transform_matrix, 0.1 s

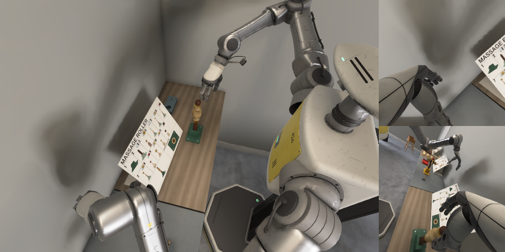R 453 -229 359, 0 -1 -100, 30 95 -1, 68, tips 12 9 134, 26 93 136, 7 93 136, -11 43 71. L 582 398 340, 0 0 -100, -100 0 0, 104, tips 9 10 133, 25 -112 135, 7 -113 135, -11 -113 131. Base. Camera 302 432 982, 21 -56 -80, -91 -40 4
right matrix: -0.954 0.301 0.005 0.453 0.301 0.954 -0.008 -0.229 -0.007 -0.006 -1.000 0.359; gripper: 0.068; thumb: 0.012 0.009 0.134; index: 0.026 0.093 0.136; middle: 0.007 0.093 0.136; ring: -0.011 0.043 0.071
left matrix: 0.000 -1.000 -0.002 0.582 -1.000 0.000 -0.002 0.398 0.002 0.002 -1.000 0.340; gripper: 0.104; thumb: 0.009 0.010 0.133; index: 0.025 -0.112 0.135; middle: 0.007 -0.113 0.135; ring: -0.011 -0.113 0.131
base: 0.000 0.000 0.000

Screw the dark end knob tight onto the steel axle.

right matrix: -0.988 0.152 -0.008 0.414 0.152 0.988 -0.005 -0.236 0.007 -0.006 -1.000 0.374; gripper: 0.069; thumb: 0.011 0.008 0.134
left matrix: 0.000 -1.000 -0.002 0.582 -1.000 0.000 0.000 0.398 0.000 0.002 -1.000 0.340
